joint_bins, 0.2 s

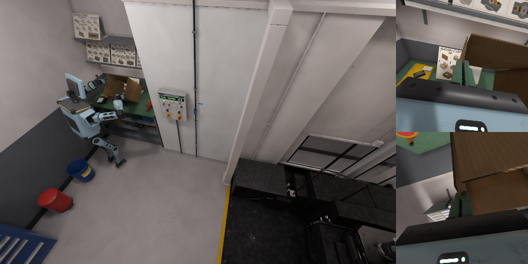R joints 100 53 -85 120 24 -52 -104, 579 -162 1222, 92 31 -24, -31 95 5, 3. L joints 95 30 -58 108 12 -101 60, 595 208 1344, 93 31 -20, 31 -95 -4, 3. Torso joints 503. Base. Camera -466 -2109 2589, 55 36 -75, 54 -84 0

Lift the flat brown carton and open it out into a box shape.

158 124 122 108 193 133 83 0 136 118 140 97 147 125 121 1 128 128 128 128
